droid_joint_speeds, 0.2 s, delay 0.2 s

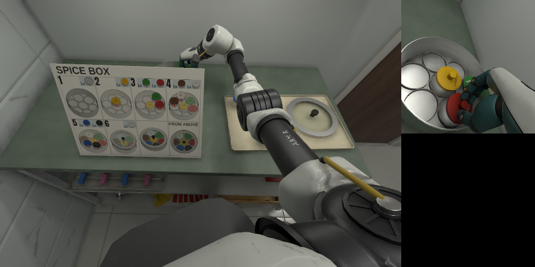R joints 61 18 33 -137 64 124, 707 -236 60, 6 4 -100, 83 55 7, 17, tips 16 30 125, 24 61 125, 7 63 126, -10 42 56, -22 42 51. Torso joints 287. Base. Camera 100 -31 591, 48 -22 -85, -37 -93 3

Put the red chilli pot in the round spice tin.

[0.00, 0.05, 0.36, -0.06, 0.29, 0.23, 0.79, 0.000, 0.000, 0.000, 0.000, 0.000, 0.000, 0.000, 0.000, 0.000, 0.000, 0.000, 0.000, 0.000, 0.000, 0.000, 0.000, 0.000, 0.000, 0.00]
